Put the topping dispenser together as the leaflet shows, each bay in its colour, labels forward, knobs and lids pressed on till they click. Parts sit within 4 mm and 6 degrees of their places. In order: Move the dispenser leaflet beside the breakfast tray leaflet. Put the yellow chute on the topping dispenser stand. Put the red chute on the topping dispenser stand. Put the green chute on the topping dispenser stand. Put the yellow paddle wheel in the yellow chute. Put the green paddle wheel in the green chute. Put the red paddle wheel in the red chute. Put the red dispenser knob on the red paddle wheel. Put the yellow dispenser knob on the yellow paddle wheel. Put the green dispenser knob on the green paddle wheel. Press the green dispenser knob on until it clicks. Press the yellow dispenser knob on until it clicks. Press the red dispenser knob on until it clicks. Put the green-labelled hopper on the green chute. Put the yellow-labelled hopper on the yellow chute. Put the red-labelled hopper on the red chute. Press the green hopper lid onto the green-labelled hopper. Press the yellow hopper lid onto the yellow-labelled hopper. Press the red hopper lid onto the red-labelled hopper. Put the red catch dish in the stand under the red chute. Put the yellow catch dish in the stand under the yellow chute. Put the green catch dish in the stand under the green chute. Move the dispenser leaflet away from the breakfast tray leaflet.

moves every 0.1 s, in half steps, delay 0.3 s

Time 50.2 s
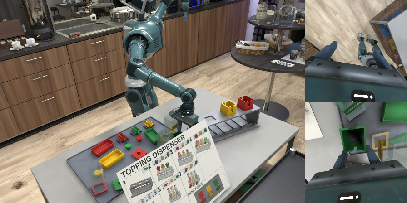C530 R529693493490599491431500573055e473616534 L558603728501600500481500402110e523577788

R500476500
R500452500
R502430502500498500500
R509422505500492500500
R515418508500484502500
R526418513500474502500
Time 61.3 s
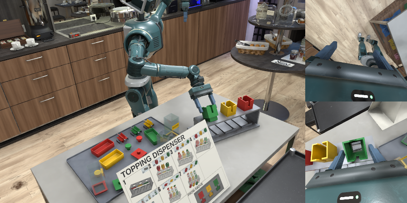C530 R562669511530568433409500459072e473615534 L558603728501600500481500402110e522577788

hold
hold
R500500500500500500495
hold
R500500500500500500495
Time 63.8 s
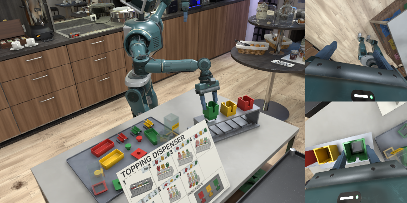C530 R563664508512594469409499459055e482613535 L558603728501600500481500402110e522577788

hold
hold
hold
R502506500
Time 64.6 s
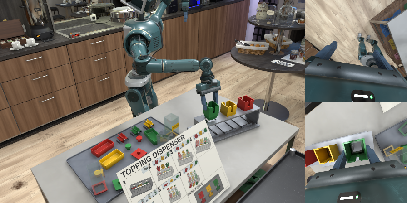C530 R563664508511596474409499459055e483614535 L558603728501600500481500402110e522577788

R500524500
R500518500
R500510500
hold
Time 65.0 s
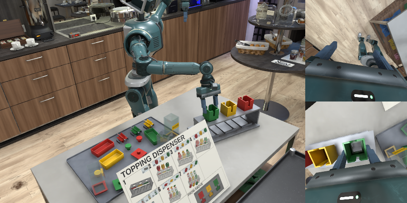C530 R564669508510596474409499459055e484615535 L558603728501600500481500402110e522577788

hold
hold
R500502500500500500513
hold
hold
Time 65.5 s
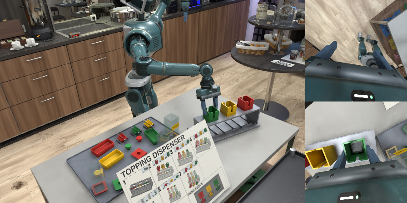C530 R564671508511596474409499459055e484615535 L558603728501600500481500402110e522577788

hold
R500490500
R500470500
R495452507500496500496
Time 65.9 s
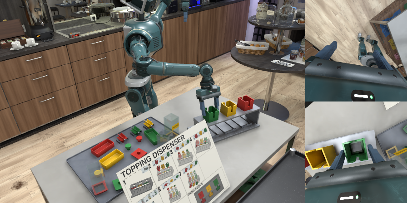C530 R564671508511596474409499459068e484615535 L558603728501600500481500402110e522577788

R486442516500490500500
R471456530498480498495
R454490550496466497500
R442524564496456497495
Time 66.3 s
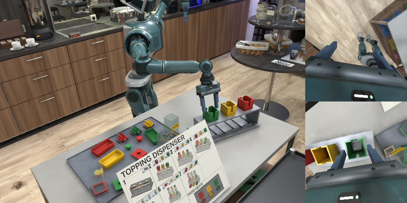C530 R563664509511596474410499457064e483614535 L558603728501600500481500402110e522577788

R435546573496452497500
R435556575498452496495
R435558575497454494500
R438554568497456494495e422486518
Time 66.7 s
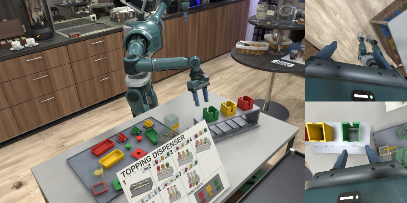C530 R553664519520595475423499436054e469612534 L558603728501600500481500402110e522577788

R445548561500460496500e432490519
R456540552500468496495
R465532541500474496500
R473524530500482498495
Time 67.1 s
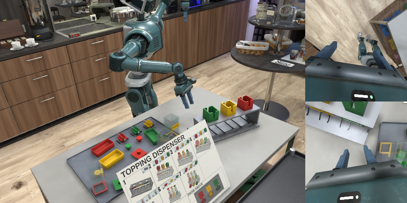C530 R539675534531593481447500415044e451608537 L558603728501600500481500402110e522577788

R482516520500488500500
R488510514500492500495
hold
R498500500500498500495
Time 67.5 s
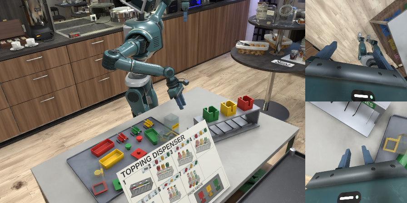C530 R532681542536592486462500407034e442606540 L558603728501600500481500402110e522577788

hold
hold
B501501495
B503504482
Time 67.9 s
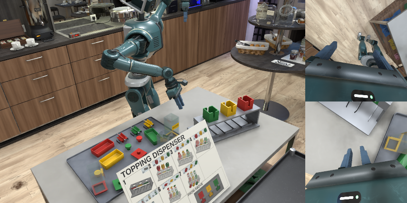C530 R531682543536592487465500406024e441606541 L558603728501600500481500402110e522577788

B506509463
R502500500500502500497 B509513447
B511515439
R502500500500500500500 B511515439
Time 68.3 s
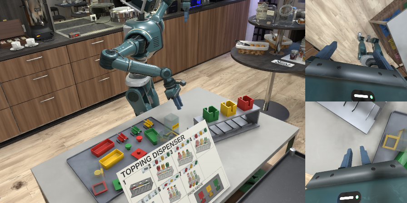C530 R528682542536592486462501407024e439606542 L560603726501600500478500402110e525577788

B509513447
B506509461
R498500500 B503505480
B502503487
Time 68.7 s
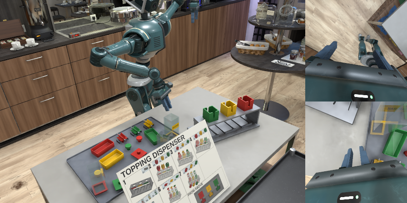C530 R511682539533592480447501415021e424606553 L574603715501600500462500407110e549577782

B502506478
B504511460
B505516445
B506517438
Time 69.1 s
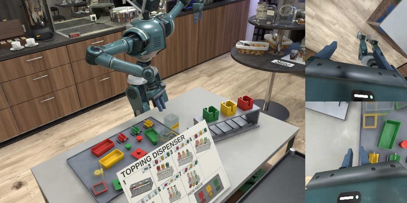C530 R504682538532592478441501419021e417606560 L579603710501600500456500410110e560577778

B506517438
B506515447
B504510463
B502505483
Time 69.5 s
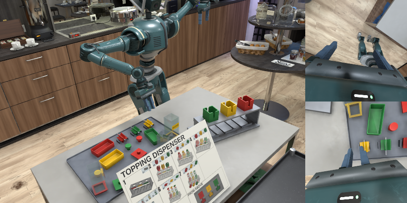C530 R487682541528592473429501429021e405606574 L587603698501600500442500418110e577577769

hold
hold
hold
hold
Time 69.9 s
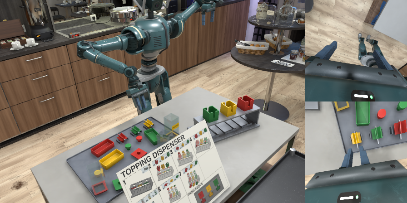C530 R477682544525592471423501436021e398606587 L592603691500600500435500424110e591577761

hold
R500516498
R500532496498500500500
R500540498
R500536500
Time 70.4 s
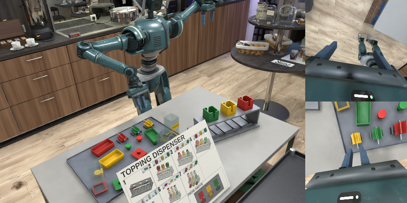C530 R477682543525592471423501436021e398606586 L592603691501600500435500424110e591577761

R498528500
R500518498
R500512500
R500508500
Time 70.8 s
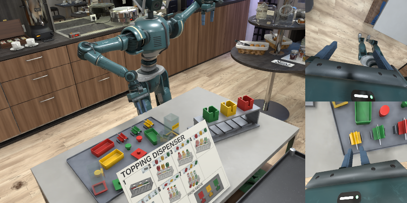C530 R477689543525592470423500436021e400606584 L592603691501600499435500424110e591577761

hold
R500502500
hold
hold
